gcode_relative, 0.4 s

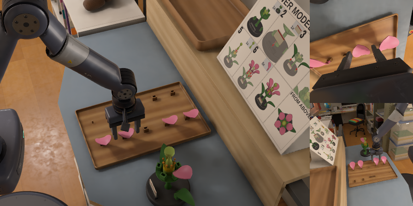R 497 48 65, -1 5 -100, -98 -22 0, 62. Base. Camera 459 -800 1098, 10 68 -73, 99 -15 0

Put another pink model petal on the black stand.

G91 G1 X-0.1 Y-0.6 Z-0.4 A0.0 B0.0 C0.0 S21.7
